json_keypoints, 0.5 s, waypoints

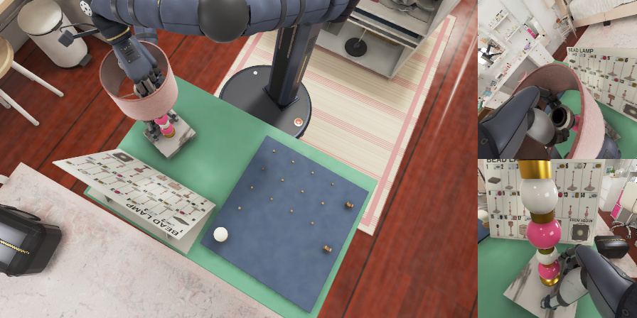R 550 41 42, -14 57 -81, 97 23 0, 58, tips 16 -3 125, 15 97 125, 6 43 75, -10 41 66, -22 39 59. L 549 56 353, 0 0 -100, 0 -100 0, 48, tips 15 -15 124, 24 -78 125, 6 -78 125, -10 -40 64, -22 -40 57. Base. Camera 602 554 1081, -18 -24 -95, -80 60 0
{"right": {"points": [567.0, -27.1, 139.9, 512.3, 32.0, 42.6, 588.5, 50.1, 42.4], "thumb": [16.3, -2.9, 124.8], "index": [15.2, 97.4, 125.1], "middle": [6.2, 43.4, 74.6], "ring": [-9.8, 40.7, 66.2], "little": [-21.6, 39.2, 59.2]}, "left": {"points": [548.4, 56.1, 472.5, 548.6, 22.1, 352.5, 548.8, 90.1, 352.5], "thumb": [15.4, -15.3, 124.3], "index": [23.7, -78.2, 125.3], "middle": [5.8, -78.5, 125.3], "ring": [-9.8, -40.3, 63.8], "little": [-21.6, -39.6, 57.2]}, "base": [0.0, 0.0, 0.000]}

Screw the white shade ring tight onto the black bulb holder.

{"right": {"points": [565.0, -28.1, 128.5, 518.2, 31.5, 30.2, 580.1, 46.3, 30.2], "thumb": [4.3, 2.9, 123.5], "index": [13.2, 93.4, 126.1], "middle": [6.2, 43.4, 74.7], "ring": [-9.8, 40.7, 66.4], "little": [-21.4, 39.2, 59.2]}, "left": {"points": [550.9, 57.4, 471.3, 535.7, 35.6, 351.3, 566.8, 78.6, 351.3], "thumb": [18.5, -52.6, 113.2], "index": [21.7, -59.9, 121.3], "middle": [5.8, -58.4, 119.2], "ring": [-9.8, -40.3, 59.6], "little": [-20.7, -40.6, 54.0]}, "base": [0.1, 0.0, 0.000]}
